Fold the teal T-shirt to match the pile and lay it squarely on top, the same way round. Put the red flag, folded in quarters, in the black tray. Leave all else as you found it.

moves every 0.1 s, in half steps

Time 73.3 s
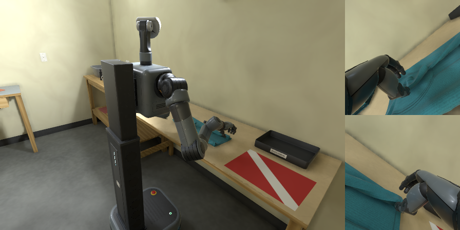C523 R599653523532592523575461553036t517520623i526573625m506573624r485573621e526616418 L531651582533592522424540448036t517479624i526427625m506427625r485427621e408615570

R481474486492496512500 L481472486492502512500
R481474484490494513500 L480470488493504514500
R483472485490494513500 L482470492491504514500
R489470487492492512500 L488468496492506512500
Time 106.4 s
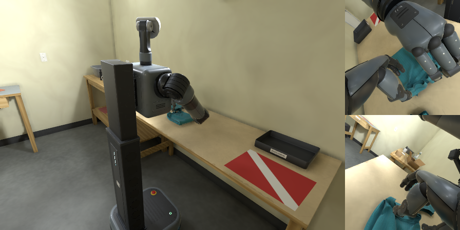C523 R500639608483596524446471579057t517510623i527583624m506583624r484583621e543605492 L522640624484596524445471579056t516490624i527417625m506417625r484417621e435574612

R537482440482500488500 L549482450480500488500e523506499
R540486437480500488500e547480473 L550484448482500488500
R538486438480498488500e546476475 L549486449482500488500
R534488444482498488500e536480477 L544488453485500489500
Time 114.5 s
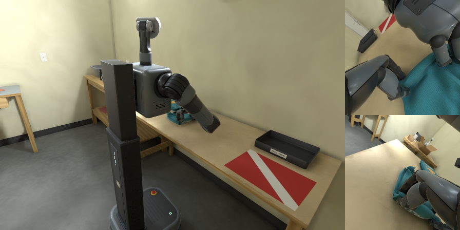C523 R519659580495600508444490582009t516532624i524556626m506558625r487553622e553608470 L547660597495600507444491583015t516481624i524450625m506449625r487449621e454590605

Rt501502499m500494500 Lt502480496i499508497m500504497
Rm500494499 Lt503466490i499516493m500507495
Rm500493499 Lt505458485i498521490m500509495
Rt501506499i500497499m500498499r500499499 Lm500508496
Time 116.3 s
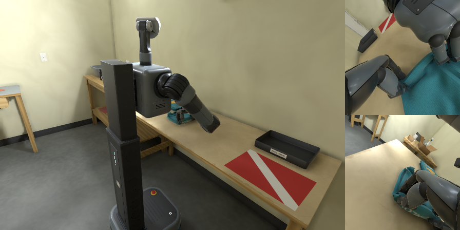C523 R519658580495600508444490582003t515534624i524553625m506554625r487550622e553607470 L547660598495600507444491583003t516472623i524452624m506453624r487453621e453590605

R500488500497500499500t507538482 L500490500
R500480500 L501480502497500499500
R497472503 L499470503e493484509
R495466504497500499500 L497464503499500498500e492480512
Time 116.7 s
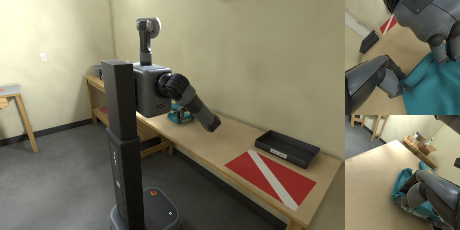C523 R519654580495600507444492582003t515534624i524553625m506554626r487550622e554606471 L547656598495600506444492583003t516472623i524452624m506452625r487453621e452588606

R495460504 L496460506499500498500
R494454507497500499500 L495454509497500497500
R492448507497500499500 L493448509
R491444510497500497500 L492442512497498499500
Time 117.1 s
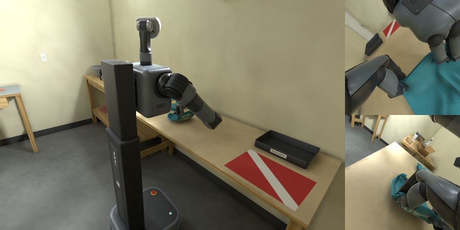C523 R518646581496600505444494582003t515534624i524553625m506554626r487550622e556603474 L546647599497600505444494583003t516472623i524452624m506452625r487453621e449584608

R491442510497498497500 L491440510496498500500
R491442510497498499500 L492440512
R491440510497500499500 L494440511497500497500
R490442508497500497500 L492442512
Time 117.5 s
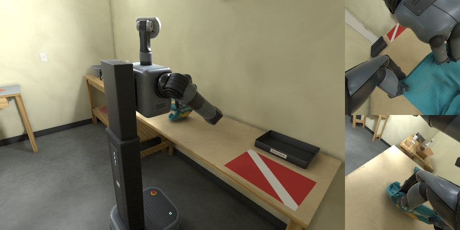C523 R516633584498600503443496582003t515534624i524553625m506554626r487550622e558599480 L544634602498600503443497582003t516472623i524452624m506452625r487453621e446579611

R490440508497498497500 L492440512497498499500
R491442510497498499500 L493440509497498499500
R493440509497500499500 L493440509497500499500e493472509
R496440506497500499500 L495440509
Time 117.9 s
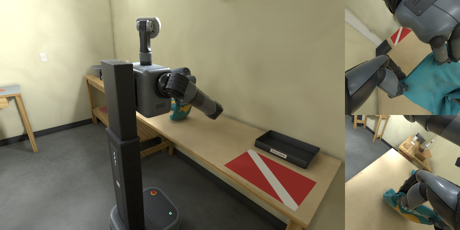C523 R515620586499600501442499582003t515534624i524553625m506554626r487550622e559593486 L542621604500600501442499582003t516472623i524452624m506452625r487453621e444574613

R497440503 L496438506
R496440501 L495440504
R496438501 L497438503
R496438501 L497440503
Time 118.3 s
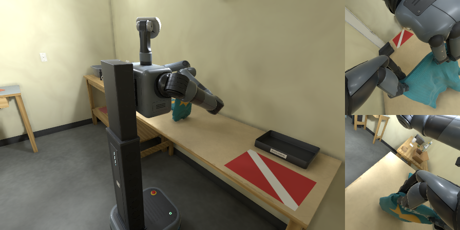C523 R514605587500600500442500582003t515534624i524553625m506554626r487550622e560587490 L541605606500600500442500582003t516472623i524452624m506452625r487453621e444569614

R497438503 L497438503
R499440503 L497438503
R498444501 L497444503
R498452501 L497452503
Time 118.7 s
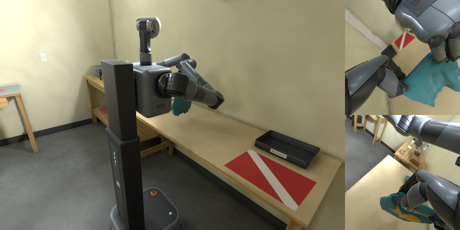C523 R513593587500600500442499582003t515534624i524553625m506554626r487550622e561581494 L541594606500600500443500582003t516472623i524452624m506452625r487453621e445564615

R498464501 L499462503
R498474501 L500476500e501482502
R500484500 L500486500e503490501
Le500498500
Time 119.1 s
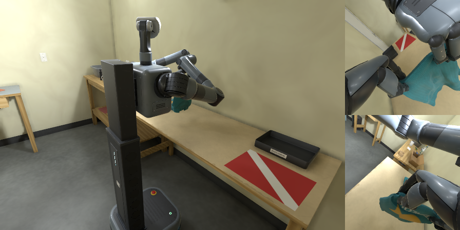C523 R513585588500600500442500582003t515534624i524552625m506554626r487550622e561578496 L540586607500600500443500582003t516472623i524452624m506452625r487453621e446561615

hold
hold
hold
hold
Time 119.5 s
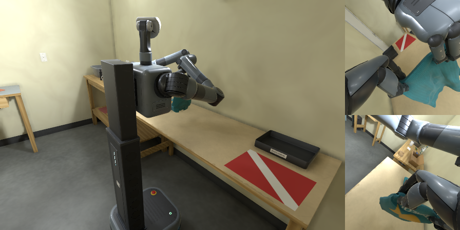C523 R513585588500600500442499582003t515534624i524552625m506554626r487550622e561578496 L540586607500600500443500582003t516472623i524452624m506452625r487453621e446561615

hold
hold
hold
L500498500
hold
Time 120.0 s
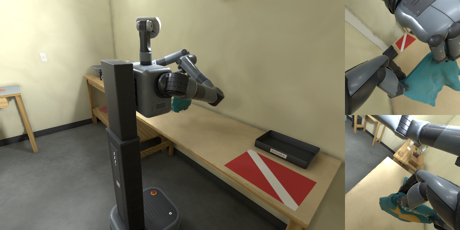C523 R513585588500600500442499582003t515534624i524552625m506554626r487550622e561578496 L540586607500600500443500582003t516472623i524452624m506452625r487453621e446561615

hold
hold
hold
hold
hold
hold
hold
hold
L500500500
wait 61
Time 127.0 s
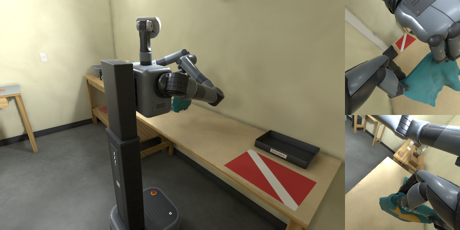C523 R513585588500600500442499582003t515534624i524552625m506554626r487550622e561578496 L540586607500600500443500582003t516472623i524452624m506452625r487453621e446561615

R507500491 L509498490
R518500480 L520498479500498500500
R531498469500498500500 L531498470
R538498461 L537498464
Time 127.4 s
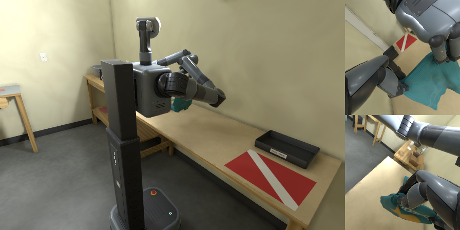C523 R517585584500600501442499581003t515534624i524552625m506554626r487550622e563579493 L544586603500600500442500581003t516472623i524452624m506452625r487453621e449562615

R540500459 L538498461500498500500
R538498461 L538498461
R537498462498498501500 L537498462
R538500461 L537498462499498498500
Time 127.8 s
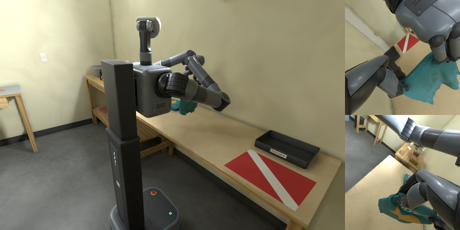C523 R525585575499600501441499581003t515534624i524552625m506554626r487550622e567581484 L553586595499600500441500581003t516472623i524452624m506452625r487453621e457562613

R540498460499498498500 L538498461
R540498460499498498500 L539498463500498500500
R538498461498498501500 L538498461e535492491
R538500461498498501500 L538498461
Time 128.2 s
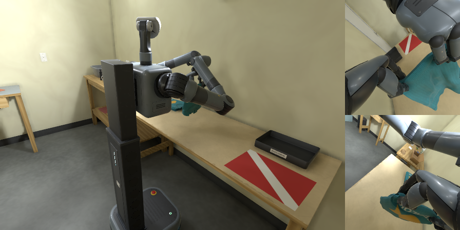C523 R533585567500600501440499580003t515534624i524552625m506554626r487550622e570583475 L560585587499600500440500580003t516472623i524452624m506452625r487453621e465562611

R538500461 L537498462500498500500
R538498461500498500500 L537498464
R538498461 L537498464501498497500
R538498461 L538498461
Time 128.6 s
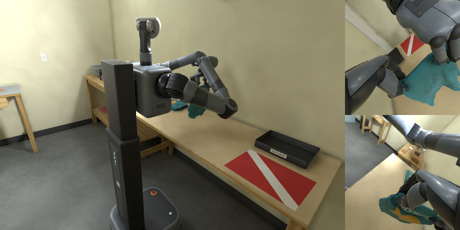C523 R543585558499600501439499579003t515534624i524552625m506554626r487550622e572584466 L570585578500600500439500579003t516472623i524452624m506452625r487453621e473561608

R538498461497498499500 L538498461500498500500
R538500461 L537498462500498500500
R539500463500498500500 L537498462
R539498463500498500500 L537498462499498498500
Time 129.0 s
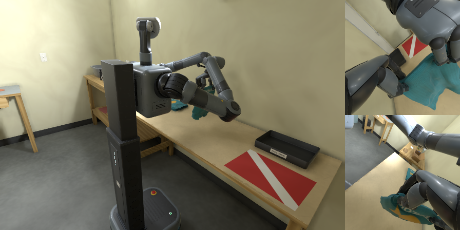C523 R551585549500600500438499578003t515534624i524552625m506554626r487550622e572585457 L578585569499600500438500579003t516472623i524452624m506452625r487453621e481561603

R534498465 L534498467
R528500472 L528500472
R521500481i498479490 L520500479500498500500
R514500486 L513498489
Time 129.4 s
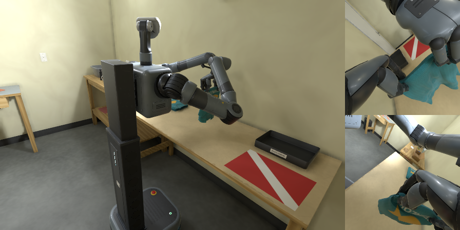C523 R557584543500600500437499578003t515534624i524552625m506554626r487550622e572585452 L584585563499600499437500578003t516472623i524452624m506452625r487453621e487560599

R506498493500498500500
Rm500485492
Rt507539481
hold
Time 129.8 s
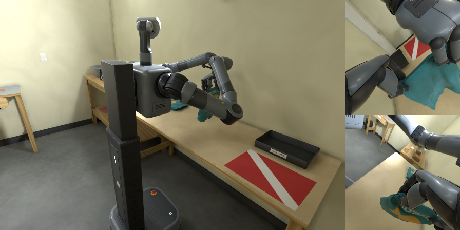C523 R559584542499600501437499577003t514534624i524552625m506554626r487550622e572585451 L585585562499600500437500577003t516472623i524452624m506452625r487453621e488560598

hold
hold
B500500502
B500500507
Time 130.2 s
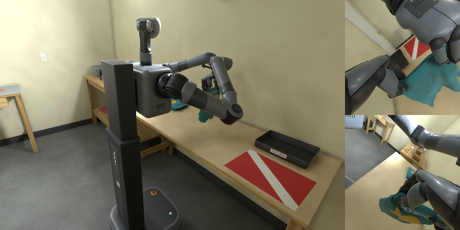C523 R559584542499600500436499577002t514534624i524552625m506554626r487550622e572585451 L585585562500600499437500577003t516472623i524452624m506452625r487453621e488560598

R498500501 B500500514
B500500523
B500500531
B500500537
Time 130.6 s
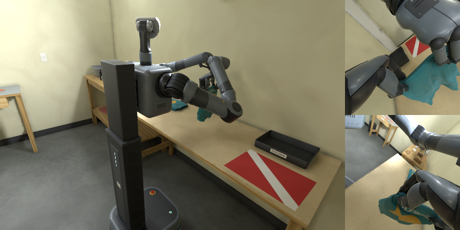C523 R555584548499600500432499573002t514534624i524552625m506554626r487550622e574585458 L580585570499600500432500573003t516472623i524452624m506452625r487453621e481560600

B500500544
R498500501 B500500549
L498500501 B500500555
R496498501 B500500560
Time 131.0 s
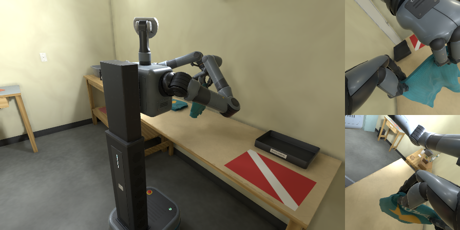C523 R546584560499600500423499564003t514534624i524552625m506554626r487550622e577585476 L568585585500600499423500564003t515472623i524452624m506452625r487453621e463560602

L496498501 B500500566
B500500570
B500500574
B500500578
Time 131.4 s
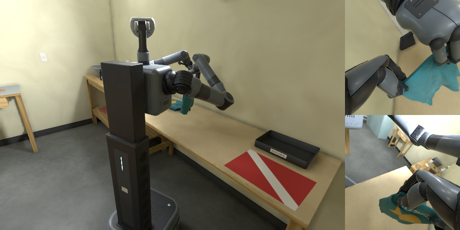C523 R526584579499600500410499544002t515535624i524552625m506554626r487550622e576585502 L542585609500600499411500545003t515472623i524452624m506452625r487453621e439560601

L498500501 B500500580
R498500501 B500500583
B500500583
B500500584
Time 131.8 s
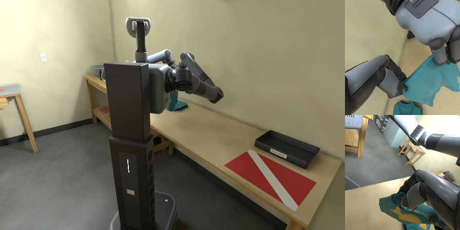C523 R501584594499600500402499521002t515535624i524552625m506554626r487550622e568585531 L509585626500600499402500521003t514472623i524452624m506451625r487453621e410560594

B500500583
B500500581
Rm500484492 B500500579
B500500578
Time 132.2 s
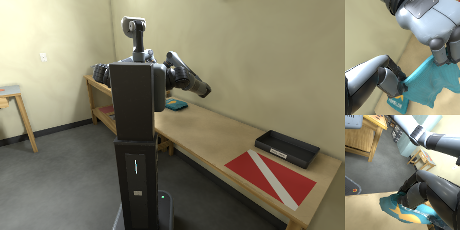C523 R473584602499600500400499496002t515535624i524553625m506554626r487550622e554585558 L472585635500600499400500496003t513472623i524453624m506451625r487453621e385560579

B500500575
Ri498478489 B500500572
R501498497 B500500567
L502498499 B500500561
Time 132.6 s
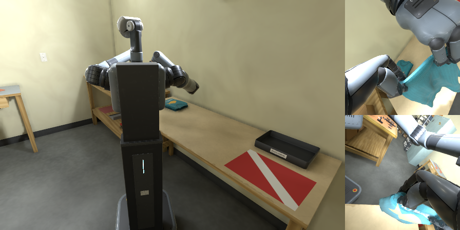C523 R450584603500600500403499477002t515535624i524553625m506554626r487550622e536585577 L443585635500600499403500477003t513472623i523453624m506451625r487453621e367560561

B500500556
B500500550
B500500544
R502500499 B500500537
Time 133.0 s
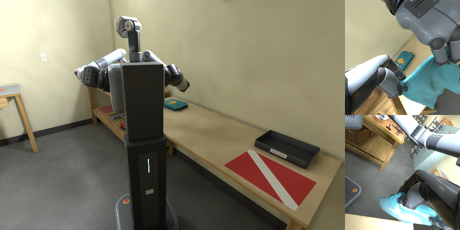C523 R429584599500600500409499459002t515535624i524553625m506554626r487550622e520585589 L416585630500600499409500459003t513471623i523453624m506451625r487453621e356560546

L502500499 B500500529
B500500523
R504500500 L503500501 B500500515
L505498502 B500500508
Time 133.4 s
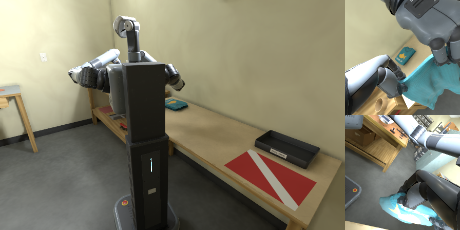C523 R421584597500600500412500453002t516535624i524553625m506554626r487550622e512585593 L406585627501600500412500453003t513471623i523453624m506451626r487453621e352560538

L503498501 B503500502
B510500500
B521500499
L496504506500500500500 B532500499
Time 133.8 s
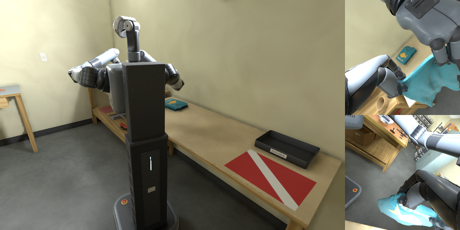C523 R419584600499600500412499452002t516535624i524553625m506554626r487550622e510585597 L404584630500600500412500452003t513471623i523453624m506451626r487453621e350560542

B542500500
B549500500
B556500500
B558500500
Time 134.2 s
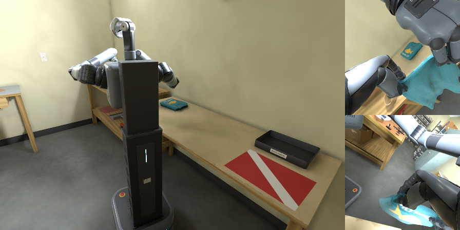C523 R411584617500600500412499452002t516535624i524553625m506554626r487550622e501585616 L396585647500600500412500452003t513471623i523453624m506451626r487453621e340560561

B560500500
B558500500
B556500500
B551500500
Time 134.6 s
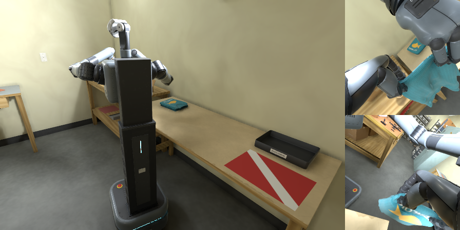C523 R398585643500600499412499452002t516535624i524553625m506554626r487550622e489585639 L383585673500600500412500452003t513471623i523453624m506451626r487453621e329560584

B544500500
B534500500
B523500500
B513500500
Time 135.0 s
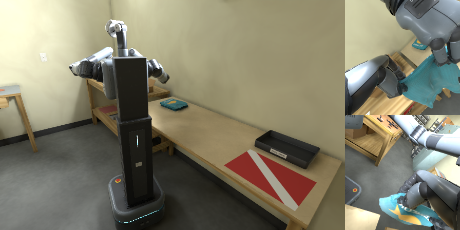C523 R390585658500600499412499452002t516535624i524553625m506554626r487550622e483585653 L375585688500600499412500453003t513471623i523453624m506451626r487453621e322560598

B504500499
R504496494 B501500494
B501500485
B503500476
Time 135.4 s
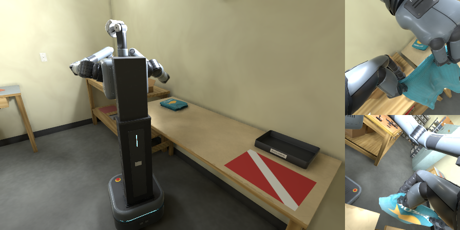C523 R392584659500600500411500454002t516535624i524553625m506554626r487550622e484585654 L378584688500600500411500454003t513471623i523453624m506451626r487453621e322560601

L502502506 B504500468
B505500462
B506500456
R504498499 B508500450
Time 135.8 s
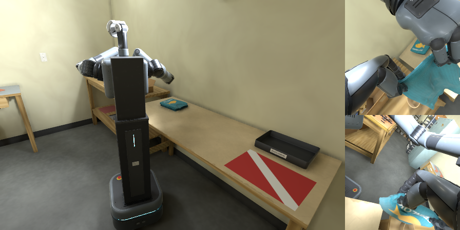C523 R404584664500600500407499464002t515535624i524553625m506554626r487550622e495585649 L393585696500600500407500464003t513471623i523453624m506451626r487453621e329560615

B508500444
L503500501 B509500438
R502500499 B510499433
B511499428
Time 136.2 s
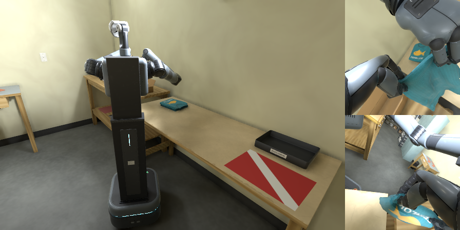C523 R425584670500600500402499482002t515535624i524553625m506554626r487550622e511585638 L420585703500600500402500482003t513471623i523453624m506451626r487453621e341560635

B511499424
B511499423
B511499421
B512499418
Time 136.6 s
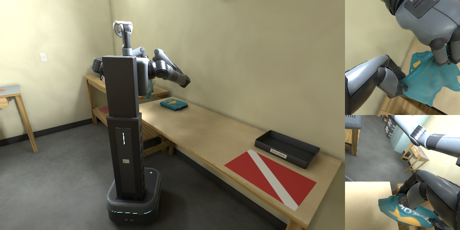C523 R452584672499600500400499505002t514535624i524553625m506554626r487550622e528585620 L455585705500600500400500506003t514471623i524453624m506451625r487453621e363560658

R502500499500502500500 B512499417
R502500499 L502500499 B512499417
B512499418
B512499419
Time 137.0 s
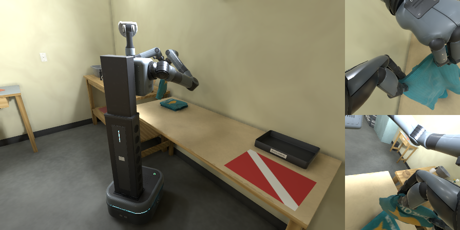C523 R478584667499600500404499528002t514535624i524553625m506555627r487550622e542585597 L488585699500600500404500528003t515471623i524453624m506451625r487453621e391560675

B511499421
B511499425
B511499428
B510499431
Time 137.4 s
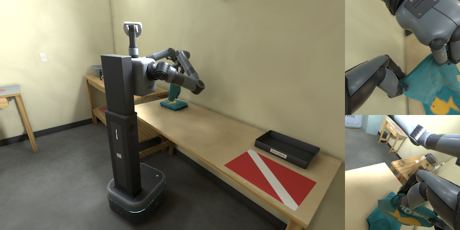C523 R506584655499600500415499552002t513535624i524552625m506555627r487550622e548585573 L524585682500600500415500552003t515471623i524452624m506451625r487453621e420560684

B509499437
B508499442
L498498501 B507499449
L496498501 B507499454
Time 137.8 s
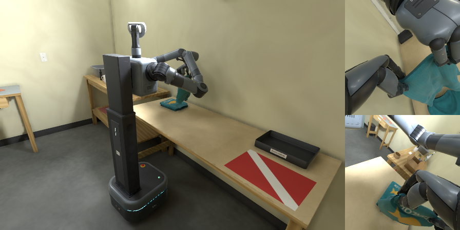C523 R523584642499600500426499567002t512535624i524552625m506555627r487550622e550585554 L545585666500600500425500567003t516471623i524452624m506451625r487453621e444560686

B506499461
B505499468
R496500501 B504499475
L496498501 B502499483
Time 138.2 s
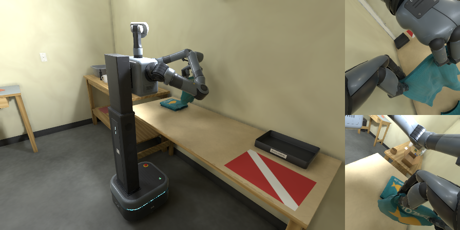C523 R531584633499600500433499574002t512535623i524552625m506555627r487550622e549585543 L556585655500600500433500574003t516471623i524452624m506451625r487453621e457560686

R496498501 L495498504 B501499490
hold
L498500501
hold
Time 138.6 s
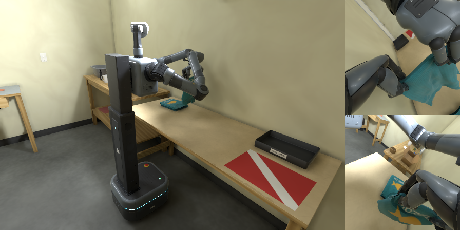C523 R532584632499600500434499575002t512535623i524552625m506555627r487550622e549585542 L557585654500600500434500575003t516471623i524452624m506451625r487453621e459560686

hold
hold
B500500500
hold
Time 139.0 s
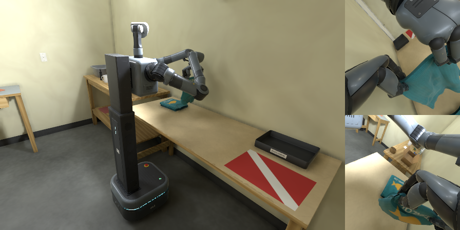C523 R532584632499600500434499575002t512535623i524552625m506555627r487550622e549585542 L558585653500600500434500575003t516471623i524452624m506451625r487453621e459560686

hold
hold
hold
R501506502499498498500 L500504504499498498500
